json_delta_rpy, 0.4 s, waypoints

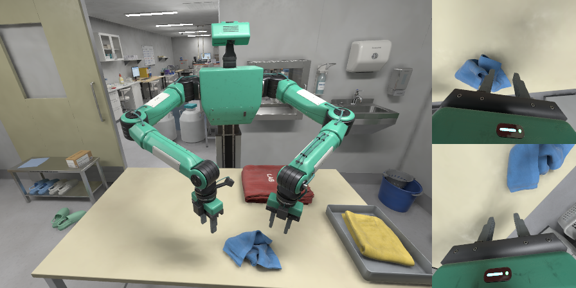R 673 -137 138, 0 0 -100, 77 63 0, 44. L 664 116 99, -2 -10 -100, 49 87 -9, 42. Base. Camera 1180 -108 679, -91 1 -42, 3 100 -4

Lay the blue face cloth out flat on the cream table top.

{"right": {"position": {"x": 0.0, "y": 0.5, "z": 0.1}}, "left": {"position": {"x": -7.8, "y": 16.5, "z": -17.3}, "rotation": {"roll": -20.0, "pitch": 8.9, "yaw": 14.9}, "grip": 0.36}}
